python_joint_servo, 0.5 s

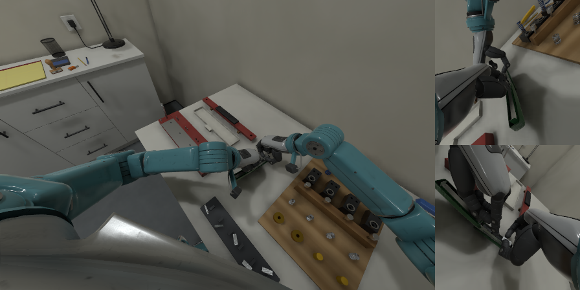R joints 57 29 -57 103 53 -67 6, 506 -49 15, -4 2 -100, 60 80 -1, 1, tips 17 34 107, 19 54 108, 7 45 63. L joints 47 26 -65 124 17 -77 41, 434 4 19, 10 -8 -99, -81 58 -13, 0, tips 27 -80 91, 21 -107 124, 7 -43 74. Torso joints 224. Base. Camera 173 24 488, 56 20 -80, 33 -94 0
right.servo_j([0.998, 0.513, -0.998, 1.804, 0.926, -1.169, 0.102])
right.gripper.move(0.001)
right.move_thumb(0.017, 0.034, 0.107)
right.move_index(0.019, 0.054, 0.108)
right.move_middle(0.007, 0.045, 0.063)
left.servo_j([0.824, 0.455, -1.127, 2.173, 0.302, -1.341, 0.717])
left.gripper.move(0.000)
left.move_thumb(0.027, -0.080, 0.091)
left.move_index(0.021, -0.107, 0.124)
left.move_middle(0.007, -0.043, 0.074)
torso.move(0.224)
base.move(0.000, 0.000, 0.000)

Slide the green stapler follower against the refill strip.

right.servo_j([0.994, 0.524, -0.995, 1.815, 0.929, -1.169, 0.102])
right.gripper.move(0.000)
right.move_thumb(0.018, 0.039, 0.104)
right.move_index(0.019, 0.050, 0.106)
left.servo_j([0.827, 0.450, -1.131, 2.160, 0.317, -1.355, 0.712])
left.move_thumb(0.027, -0.083, 0.088)
left.move_index(0.023, -0.116, 0.120)
